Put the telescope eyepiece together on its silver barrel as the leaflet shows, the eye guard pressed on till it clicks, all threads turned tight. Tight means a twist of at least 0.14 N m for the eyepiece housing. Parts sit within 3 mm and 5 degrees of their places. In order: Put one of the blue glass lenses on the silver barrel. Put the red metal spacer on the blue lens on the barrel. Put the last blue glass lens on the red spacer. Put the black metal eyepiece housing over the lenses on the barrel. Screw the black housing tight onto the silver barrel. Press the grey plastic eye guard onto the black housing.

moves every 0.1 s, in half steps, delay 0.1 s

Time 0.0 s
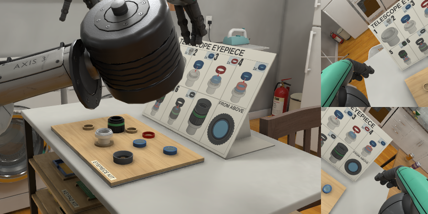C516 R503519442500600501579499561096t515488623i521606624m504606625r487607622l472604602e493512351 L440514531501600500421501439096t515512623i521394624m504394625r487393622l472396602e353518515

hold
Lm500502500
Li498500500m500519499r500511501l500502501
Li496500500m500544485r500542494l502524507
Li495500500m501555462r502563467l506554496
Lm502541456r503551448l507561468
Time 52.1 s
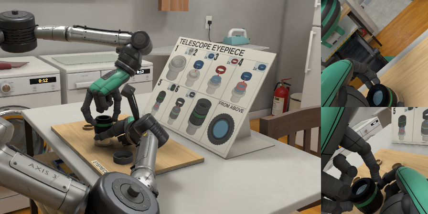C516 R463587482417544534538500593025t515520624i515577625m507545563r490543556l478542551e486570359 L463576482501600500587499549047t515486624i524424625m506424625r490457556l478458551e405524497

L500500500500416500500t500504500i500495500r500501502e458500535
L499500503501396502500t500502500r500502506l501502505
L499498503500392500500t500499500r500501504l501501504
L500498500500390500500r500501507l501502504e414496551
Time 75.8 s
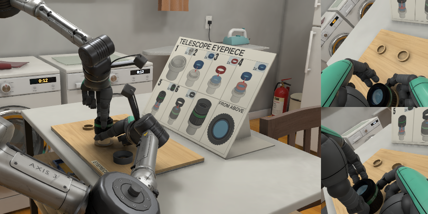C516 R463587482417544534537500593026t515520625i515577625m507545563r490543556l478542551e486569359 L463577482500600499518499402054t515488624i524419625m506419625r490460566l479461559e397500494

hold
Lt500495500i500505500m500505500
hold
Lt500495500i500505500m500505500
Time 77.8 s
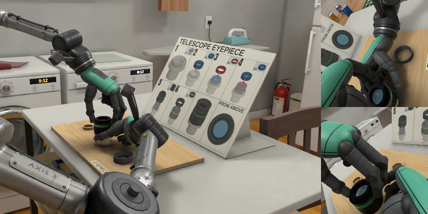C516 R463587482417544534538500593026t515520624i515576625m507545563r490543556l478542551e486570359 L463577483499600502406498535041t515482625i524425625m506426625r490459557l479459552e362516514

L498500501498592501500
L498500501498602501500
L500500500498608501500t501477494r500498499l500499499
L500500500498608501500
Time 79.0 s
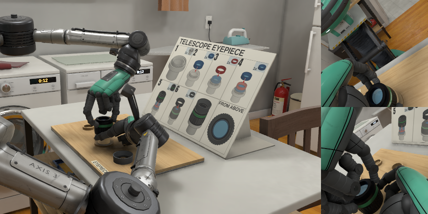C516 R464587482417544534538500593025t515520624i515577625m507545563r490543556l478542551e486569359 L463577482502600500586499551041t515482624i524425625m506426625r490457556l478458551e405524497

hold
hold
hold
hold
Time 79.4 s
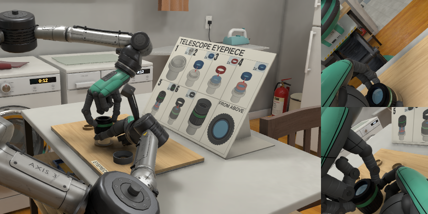C516 R463587482417544534538500593025t515520624i515577625m507545563r490543556l478542551e486569359 L463577482502600500588498548041t515482624i524425625m506426625r490457556l478458551e405523496

L500498500500502500500t501483497i499509499m500508498
Lt500495500i500503500m500502500
Lt500501500i500499500m500499500
Lt500501500i500499500m500499500
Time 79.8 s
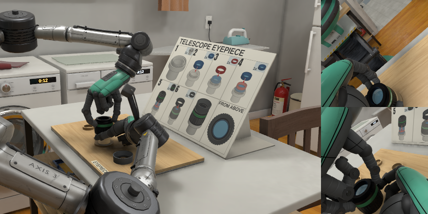C516 R463587482417544534538500593025t515521624i515577625m507545563r490543556l478542551e486569359 L463577482502600500588498547044t515484625i524424626m506426625r490457556l478458551e405523496

Lt500501500i500498500m500498500
L498500501500492500500t500502500i500498500m500498500
L500500500501456502500t500505500i500495500m500494500r500501502l500501501
L500500500501416502500t500504500i500496500r500502504l500501503e463502532
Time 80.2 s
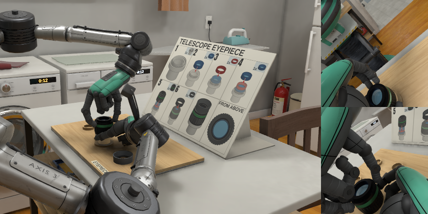C516 R464587482417544534538500593025t515521624i515577625m507545563r490543556l478542551e486569359 L463577482501600501581498558050t515486624i524421626m506422625r490457556l478458551e404524498

L498500501500396500500t500502500m501497500r500504505l500501504
L498498501500390500500r500502506l501502506e422498553
L498498501497390499500r500500504
L498498501497392499500r500499503l500501502e405490547
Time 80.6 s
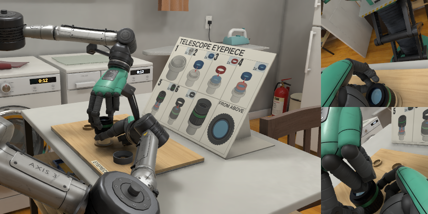C516 R464587482417544534538500593025t515521624i515577625m507545563r490543556l478542551e486569359 L463577483500600502507498600055t515488624i524419626m507419625r490460563l478460557e389524508

L500500500497392499500r500500502l500500502
L500498500499390498500r500500502e404476529
L497498499499390498500r500500502
L497498499499392498500
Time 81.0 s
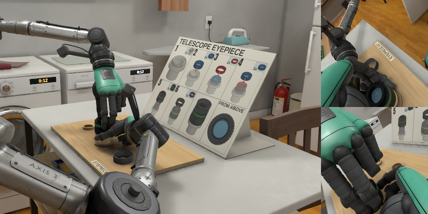C516 R464587482417544534537500593025t515521624i515577625m507545563r490543556l478542551e486570359 L463577483499600501441498580055t515488624i524419626m507419625r490460565l478460559e370519514

L499498498499404498500l501501501e442454498
L501498497499416498500
L499498498501422497500
Rt503518496 L499498498502426499500
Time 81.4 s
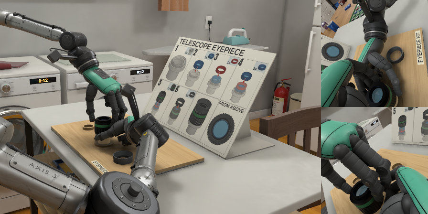C516 R464587482417544534537500593025t515521624i515577625m507545563r490543556l478542551e486570359 L463577483499600500404499528055t515488624i524419626m507419625r490460566l479461560e362509512

L499498498500428500500e507462484
L499500498501424502500e513500499
L499500498503412501500e532510500
L500500500503400501500
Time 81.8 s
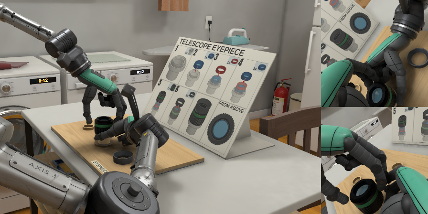C516 R463587482417544534537500593025t516520624i515577625m507545563r490543556l478542551e486569359 L463577483499600499404499471055t515488624i524419626m507419625r490460566l479461560e365505511

L502498499502396499500
L502500499503392501500e590472461
L502500499504390503500
L501498497504392503500e595488449
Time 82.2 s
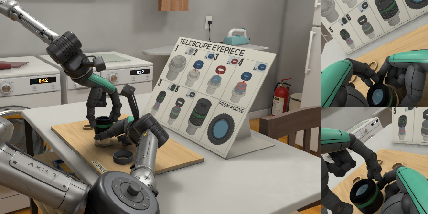C516 R463587482417544534537500593025t516520624i515577625m507545563r490543556l478542551e486569359 L463577483500600500453500412055t515488624i524419626m507419625r490460566l479461560e382501504

L498500497501392502500e588498448
L498498497501402502500e574498449
L500498496501440502500
L498500497
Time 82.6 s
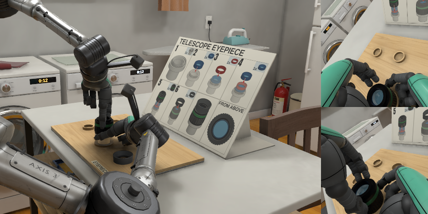C516 R464587482417544534537500593025t516520624i515577625m507545563r490543556l478542551e486569359 L464577482501600500516500401055t515488624i524419626m507419625r490460566l479461560e396500495

L497500499499496503500
hold
Rt501518496
Rt501522495i502479496 Lt500496500i499503500m500504500
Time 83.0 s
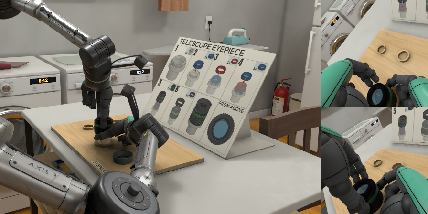C516 R463587482417544534537500593025t516520624i515577625m507545563r490543556l478542551e486569359 L463577483500600500518500402055t515488624i524419626m507419625r490460566l479461560e397501494

Rt501527493i503474494 Lt500495500i499505500m500505500
Rt502528492i503473493 Lt500495500i500505500m500505500
Rt502528492i503472493 Lt500496500i500505500m500505500
Lt500501500i500505500m500505500
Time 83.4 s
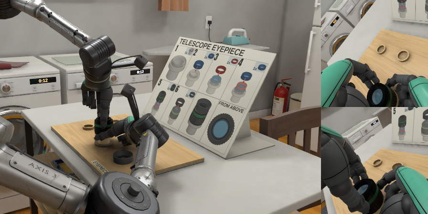C516 R463587482417544534537500593025t515521624i515577625m507545563r490543556l478542551e486569359 L463577482500600500518500402045t515484625i524424626m507424626r490460566l479461560e397501494

Lt500499500i500501500m500501500
L500500500500510500500t501487498i499505499m500505498r500500498l500499498
Rt503529491 L500500500497550499500t502476495i499509498m499509497r500500497l500500497
L498500501497588499500t502472493i499513497m499512496l501500497e436486536
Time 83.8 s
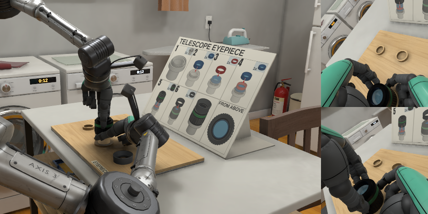C516 R464587482417543534538500593025t515521624i515577625m507545563r490543556l478542551e486569359 L464577482500600499503499400042t515483624i523425625m506426625r490460564l479461558e394500496

L497500502497606499500r500500497l501499497
L498500501497608499500t502473493i499516497m500514496r500500497l501499497e408504549
L500500500496610497500
L500500500496608497500t501473493r500500497l500500498e407526543
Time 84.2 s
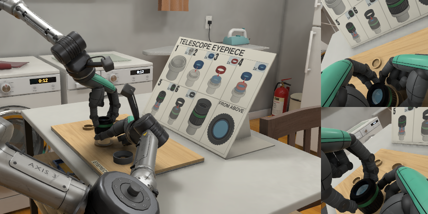C516 R463587482417544534538500593025t515521624i515577625m507545563r490543556l478542551e486569359 L464577483499600499431498428041t515482624i524425625m506426625r490460561l479460555e376501506

L497502499496604497500
L499502498496598497500r500499497l500500498
L500500500497590499500
L500500500497584499500
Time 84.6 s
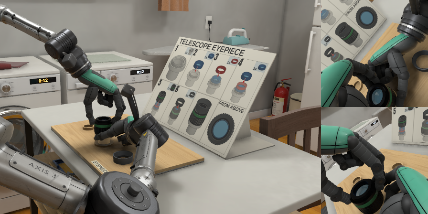C516 R463587482417544534538500593025t515521624i515577625m507545563r490543556l478542551e486569359 L463577483498600499400498492041t514482624i524425625m506426625r490459558l479460552e363508512

L500500500497582499500r499499498l500499499
L500500500497582499500
L500500500497584499500
L500500500497578499500
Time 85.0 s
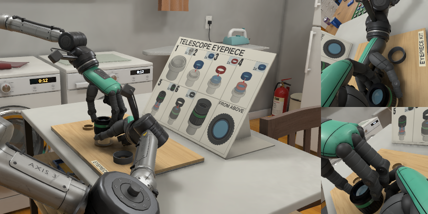C516 R463587482417544534538500593025t515521624i515577625m507545563r490543556l478542551e486569359 L464577483498600500418499557041t514482624i524425625m506426625r490458556l478459551e364518515

L499500498497564499500
L499500498498554501500e535516496
L499500498500550500500
L499500498500550500500
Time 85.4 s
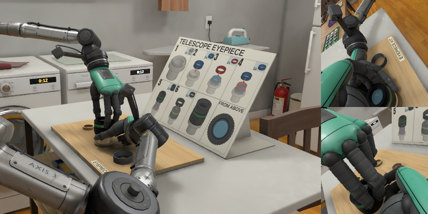C516 R463587482417544534538500593025t515521624i515577625m507545563r490543556l478542551e486569359 L463577483498600500443499582041t514482624i524426625m506426625r490458556l478459551e371523514

Rt501528492 L500500500500550500500
L500500500500550500500
L499498498500550500500t504472493r500499499l500499499e545502486
L499500498501550502500
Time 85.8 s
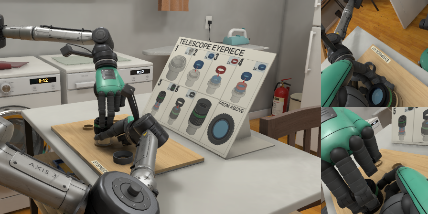C516 R463587482417544534538500593025t515521624i515576625m507545563r490543556l478542551e486569359 L463577483498600500481499598041t516482624i524425626m506427625r490458556l478458551e380525512

L500500500501550502500
L500500500500550500500
L499500498500550500500t499472493m500512497
R500500500500500500500 L500500500500500500500
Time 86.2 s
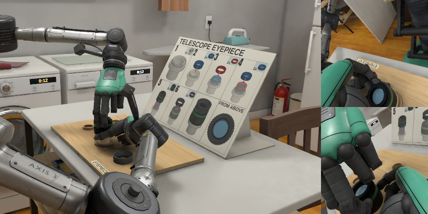C516 R463587482417544534538500592025t515520624i515576625m507545563r490543556l478542551e486570359 L464577482498600501514499599041t519482625i524426626m505428625r490457555l478458550e389527508

hold
Lt497472493
hold
hold
